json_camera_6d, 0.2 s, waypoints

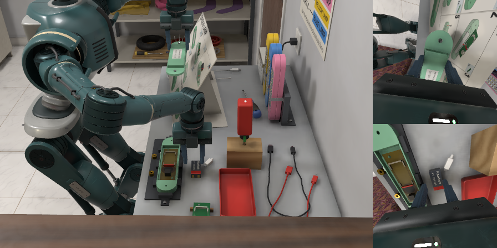R 22 105 1248, 5 81 58, 100 -1 -7, 39. L -28 -272 1454, 3 82 57, 100 0 -6, 52. Base. Camera 1638, -3 -82 -58
{"right": {"position": [0.022, 0.105, 1.248], "rotation": [0.047, -0.582, 0.812, 0.998, -0.011, -0.065], "gripper": 0.039}, "left": {"position": [-0.028, -0.272, 1.454], "rotation": [0.048, -0.576, 0.816, 0.998, 0.003, -0.056], "gripper": 0.052}, "base": [0.000, 0.000, 0.000]}

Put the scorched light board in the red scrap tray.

{"right": {"position": [-0.012, 0.107, 1.235], "rotation": [0.048, -0.581, 0.813, 0.998, -0.008, -0.064], "gripper": 0.027}, "left": {"position": [-0.028, -0.272, 1.453], "rotation": [0.048, -0.575, 0.817, 0.998, 0.003, -0.057], "gripper": 0.042}, "base": [0.000, 0.000, 0.000]}
